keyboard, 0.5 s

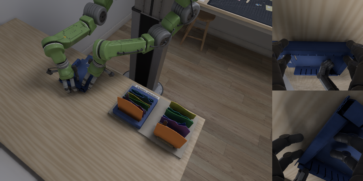R -290 746 526, 15 98 -11, -17 13 98, 52, tips 18 -32 131, 18 36 131, -18 32 130, -18 -37 132. L -189 713 565, -33 93 14, -40 0 -92, 116, tips 18 66 147, 18 -66 147, -18 -67 146, -18 66 146. Base. Camera 1574, 5 82 56, 100 -6 0

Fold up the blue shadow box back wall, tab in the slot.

R> a1 s2 k1 q4 x17 index 0 -4 -1 ring 0 4 -3 L> middle 0 1 0
